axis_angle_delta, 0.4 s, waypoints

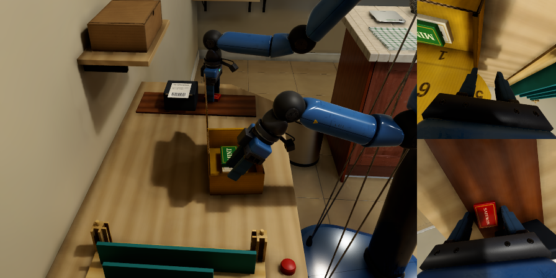R 552 -430 28, -1 0 -100, 43 90 0, 65. L 592 151 119, 55 -7 -83, 12 99 0, 40. Base. Camera 771 907 755, -12 -81 -57, -99 15 0

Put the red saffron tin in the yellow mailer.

right position: 0.0 0.0 -0.4; rotation: -0.26 -0.96 -0.06 0.3
left position: 0.0 0.0 0.0
base: 0.0 0.0 0.0
